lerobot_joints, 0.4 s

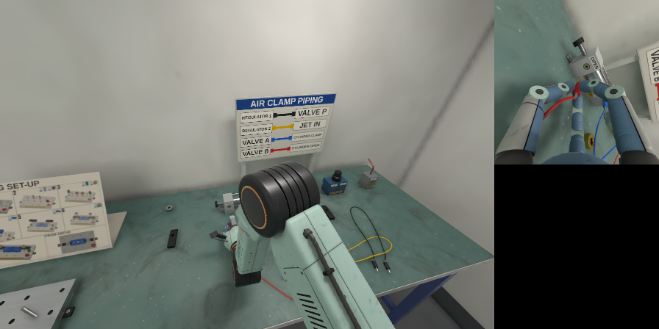R joints -19 42 124 19 -68 56, 571 133 900, 95 2 -30, 17 -87 47, 11, tips 0 -12 146, 12 6 145, -12 9 146. Torso joints 260. Base. Head -13 33. Camera 59 190 1528, 81 -19 -55, -23 -97 0
{"j1.pos": -18.8, "j2.pos": 41.7, "j3.pos": 124.2, "j4.pos": 19.1, "j5.pos": -67.6, "j6.pos": 55.5, "grip.pos": 7, "thumb_x.pos": 0.0, "thumb_y.pos": -11.8, "thumb_z.pos": 145.8, "index_x.pos": 11.6, "index_y.pos": 6.1, "index_z.pos": 145.2, "middle_x.pos": -12.0, "middle_y.pos": 9.2, "middle_z.pos": 146.3, "t1.pos": 259.8, "forward.pos": 0.0, "left.pos": 0.0, "turn_left.pos": 0.0, "pan.pos": -13.3, "tilt.pos": 33.5}

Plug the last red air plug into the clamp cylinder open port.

{"j1.pos": -16.9, "j2.pos": 43.2, "j3.pos": 116.2, "j4.pos": 17.9, "j5.pos": -60.5, "j6.pos": 54.0, "grip.pos": 0, "thumb_x.pos": 0.0, "thumb_y.pos": -9.4, "thumb_z.pos": 144.5, "index_x.pos": 8.3, "index_y.pos": 5.0, "index_z.pos": 143.6, "middle_x.pos": -7.9, "middle_y.pos": 6.2, "middle_z.pos": 144.3, "t1.pos": 259.8, "forward.pos": 0.0, "left.pos": 0.0, "turn_left.pos": 0.0, "pan.pos": -13.4, "tilt.pos": 33.5}
